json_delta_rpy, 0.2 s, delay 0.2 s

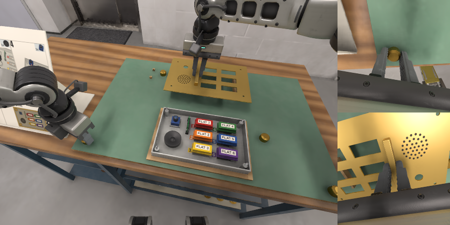R 554 -100 94, 1 0 -100, 20 98 0, 12. L 333 248 30, 0 0 -100, -46 -89 0, 24. Base. Head 0 53. Camera 114 0 450, 60 0 -80, 0 -100 0

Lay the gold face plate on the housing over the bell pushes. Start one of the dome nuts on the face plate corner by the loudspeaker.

{"right": {"position": {"x": -38.1, "y": 7.9, "z": 0.5}, "grip": 0.00}, "left": {"grip": 0.00}}
